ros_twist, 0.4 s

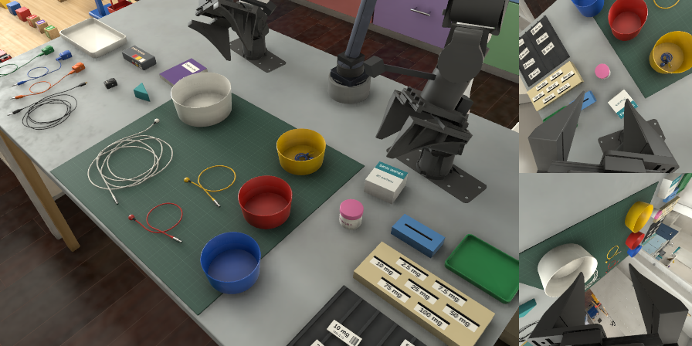R 207 -150 132, 46 61 -64, -26 79 56, 75. L 213 288 150, 47 -4 -88, -55 -80 -25, 67. Camera 715 651 689, -39 -59 -71, -79 61 -7

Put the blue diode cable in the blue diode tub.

right_twist: {linear: {x: 0.000, y: 0.000, z: 0.000}, angular: {x: 0.00, y: 0.00, z: 0.00}}
right_gripper: {position: 0.075}
left_twist: {linear: {x: 0.004, y: -0.043, z: 0.000}, angular: {x: 0.25, y: 0.02, z: -0.64}}
left_gripper: {position: 0.051}
